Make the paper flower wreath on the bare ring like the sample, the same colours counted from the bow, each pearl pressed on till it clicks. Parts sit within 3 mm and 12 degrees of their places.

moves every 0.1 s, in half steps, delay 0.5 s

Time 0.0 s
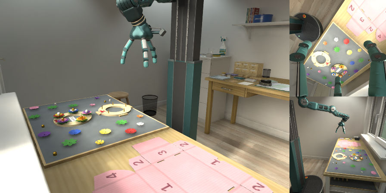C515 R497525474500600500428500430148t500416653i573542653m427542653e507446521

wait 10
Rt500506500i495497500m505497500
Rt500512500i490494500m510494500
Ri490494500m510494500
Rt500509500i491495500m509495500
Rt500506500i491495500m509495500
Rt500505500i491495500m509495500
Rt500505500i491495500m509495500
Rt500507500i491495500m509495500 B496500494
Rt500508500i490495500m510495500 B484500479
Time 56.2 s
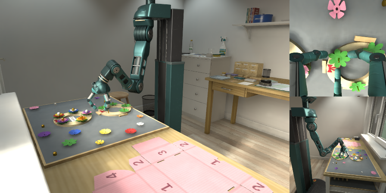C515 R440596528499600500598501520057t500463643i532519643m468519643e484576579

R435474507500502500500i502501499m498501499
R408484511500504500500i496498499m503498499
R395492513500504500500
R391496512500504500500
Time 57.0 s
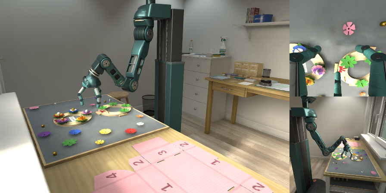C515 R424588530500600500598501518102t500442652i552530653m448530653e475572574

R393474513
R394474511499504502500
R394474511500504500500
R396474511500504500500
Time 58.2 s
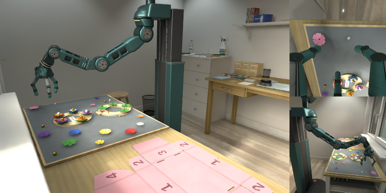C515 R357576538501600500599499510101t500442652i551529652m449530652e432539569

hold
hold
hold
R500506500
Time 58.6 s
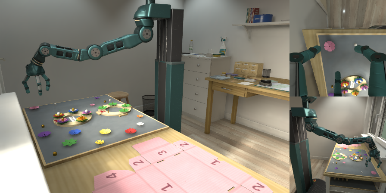C515 R347574539501600500600499509101t500442652i551529652m449530652e424521569

R500520500e502522501
R500536500e500540500
R500550500e500552500
R498550499e500550500
R500548500e500548500
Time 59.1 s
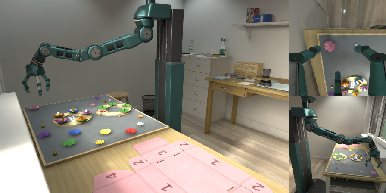C515 R347574539500600500600500509101t500442652i551529652m449530652e424522568

R500538500e500546500
R500520500
hold
hold
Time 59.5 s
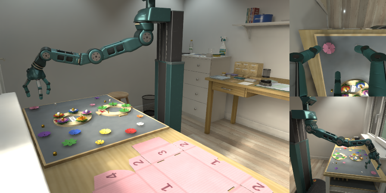C515 R347581539500600500600500509101t500442652i551529652m449530652e424528569

hold
hold
R500504500
R500512500
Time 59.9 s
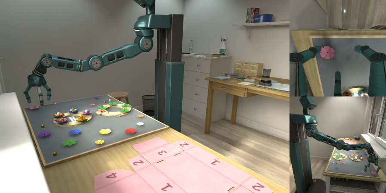C515 R347589539500600500600500509101t500442652i551529652m449530652e424537568

R498522499
R496528501
R496528501
R497524501
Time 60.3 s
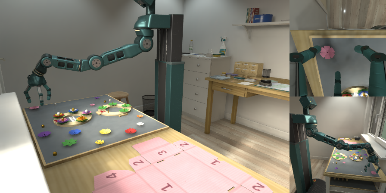C515 R347589539500600500600500509101t500442652i551529652m449530652e424537568

R501516498
R508508494
R518502491
R524502489
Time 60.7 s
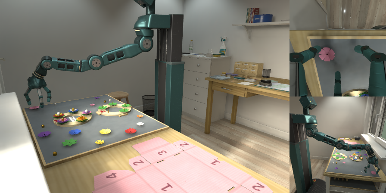C515 R346592539500600500600500509101t500442652i551529652m449530652e424536568

R526500489
R528500490
R527500487
R527500487
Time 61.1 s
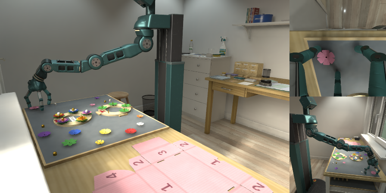C515 R347596539500600500600500509101t500442652i551529652m449530652e424536568

R526500489
R526500489
R523500488
R514500494
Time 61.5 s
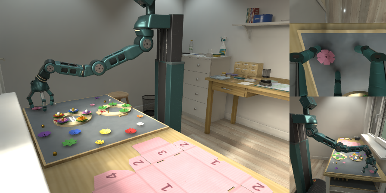C515 R352596536500600500600500509101t500442652i551529652m449530652e428545568

R505498497
R497490501
R495480503
R495482503
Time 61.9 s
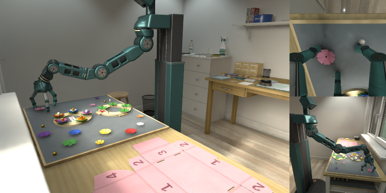C515 R357596534500600500600500509101t500442652i551529652m449530652e432551567

hold
hold
hold
R490490493500496500500t500504500i495497500m505497500
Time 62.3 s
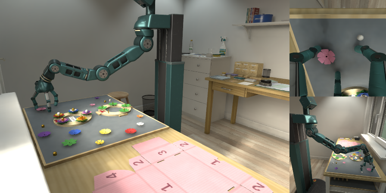C515 R359595533500600500600500509101t500442652i551529652m449530652e433552566

R479482485500492500500t500509500i490494500m510494500
R471482478500490500500t500510500i489494500m510494500
R471492478500488500500t500508500i489494497m510494498
R479496485t500510496i490494491m510494492
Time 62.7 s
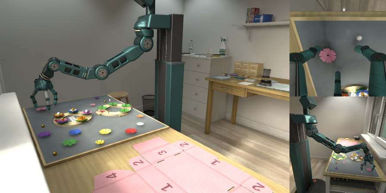C515 R358593533500600500600500509101t500442652i551529652m449530652e432551566

Rt500511491i492495491m510494489
Rt500511489m505497493
Rt500505494i496498494m504498493
Rt500504495
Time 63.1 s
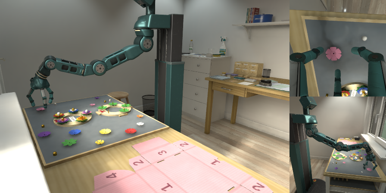C515 R354590530501600500599499514081t500450652i542524652m458524652e429544565

Rt500500502i498499500m502499500
Rt500498502i500500499m501500499
Rt500501498
Rt500500501i498499498m502499498
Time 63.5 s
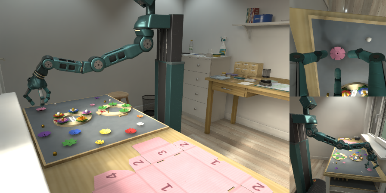C515 R352590529500600500599500517057t500463643i532518643m468518643e427538564

Rt500501499i500500499m500500499
Rt500501498
hold
R500502500
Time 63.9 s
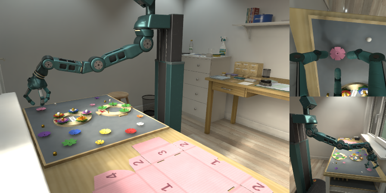C515 R352590529500600500599500517054t500463643i530517641m470517640e427539564

R500516500
R500530500
R500534500
R500528500
R500520500
R500514500
R500508500
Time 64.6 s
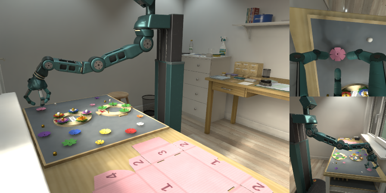C515 R352592529500600500599500517051t500466639i530517639m471517639e427539564

hold
hold
hold
R500502500t500505497i495497497m505497497
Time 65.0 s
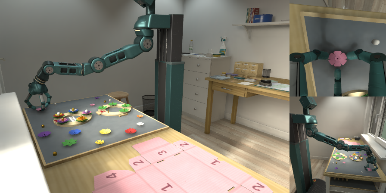C515 R352598529500600500599500517051t500466639i530517639m471517639e427540564

Rt500510497i491495497m509495497
R498502499t500501500i498499500m501499500
Rt500498501i501500501m499501501
Ri502501500m498501500
R500502500t500501498i499499498m502499498
hold
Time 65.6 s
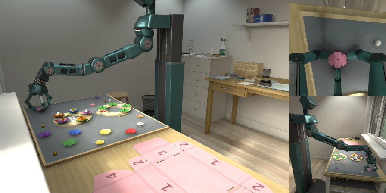C515 R352599529500600500599500517050t500467639i529517639m471517639e427540564

R502496501i498499498
R502492501t500503499i498499499m502499499
R500488500i498499499
hold
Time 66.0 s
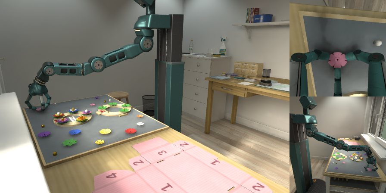C515 R352599529500600500599500517046t500468638i527515638m473515638e427539564

hold
hold
R500498500
R500490500e501496503
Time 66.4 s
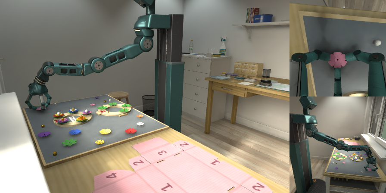C515 R352598529500600500599500517042t500470637i525515636m475514636e427540564

R500474500e501482503
R500460500e501470503
R500454500e501466503
R500462500e501468503
R500468500e501468503
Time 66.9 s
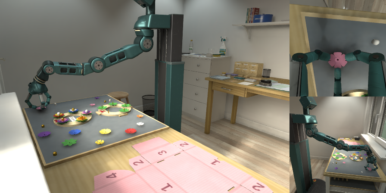C515 R352597529500600500599500517042t500471637i525515636m475514636e427539564

R500470500e501468503
R500468500e501468503
R500470500e501468503
R500470500e501468503
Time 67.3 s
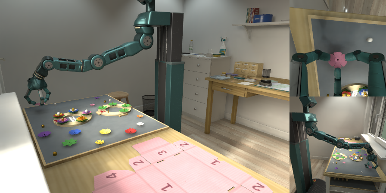C515 R352590529500600500599500517042t500471637i525515636m475514636e427534564

R500470500e501468503
R500478500e503468503
Re501478503
hold
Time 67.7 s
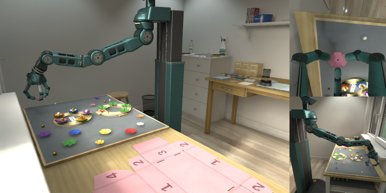C515 R352583529500600500599500517042t500471637i525515636m475514636e427528564

R500500500
hold
hold
R520500502499498502500
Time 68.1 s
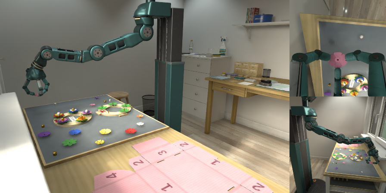C515 R352577529500600500599500517042t500471637i525515636m475514636e427521564

R545504504499496502500
R573510506500494500500
R587506508501492498500
R602508509501492498500
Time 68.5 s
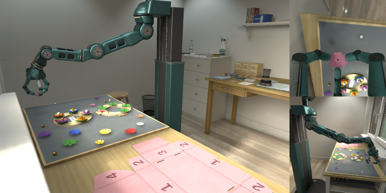C515 R352577529500600500599500517042t500471637i525515636m475514636e427520564

R610510509501492498500
R616512511501490498500
R618510512501490498500
R618510510501490498500
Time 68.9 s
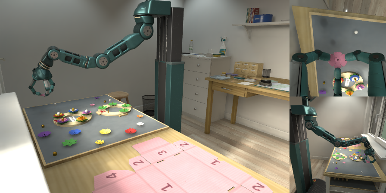C515 R363578530499600500598501520042t500471637i525515636m475514636e434534566

R618512510501490498500
R616512511501492498500
R616510511501492498500
R617510509501490498500
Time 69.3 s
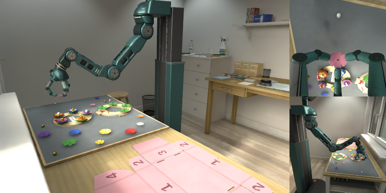C515 R385580532499600499597501526042t500471637i525515636m475514636e448552570

R617512509501490498500
R617512509501492498500
R617512509501492496500
R617510509501490498500
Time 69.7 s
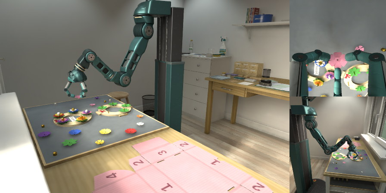C515 R409582534499600499595502532042t500471637i525515636m475514636e464564574

R614510510501490498500
R614510510501490498500
R614510510501492498500
R600510508501492498500
